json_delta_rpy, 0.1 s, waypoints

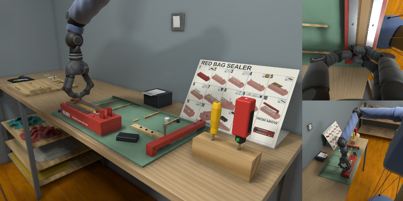R 564 126 97, 0 0 -100, -98 -19 0, 0, tips 0 -13 159, 15 11 160, -15 9 160. Camera 260 -917 406, 54 79 -30, 82 -57 0

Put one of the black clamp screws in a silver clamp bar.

{"arm": {"position": {"x": 4.2, "y": -5.7, "z": -9.7}, "rotation": {"roll": 1.1, "pitch": -4.7, "yaw": 0.0}, "thumb": {"thumb_x": 0.0, "thumb_y": 1.7, "thumb_z": -1.4}, "index": {"index_x": 0.0, "index_y": -2.5, "index_z": -1.4}, "middle": {"middle_x": 0.0, "middle_y": -0.1, "middle_z": 0.1}}}
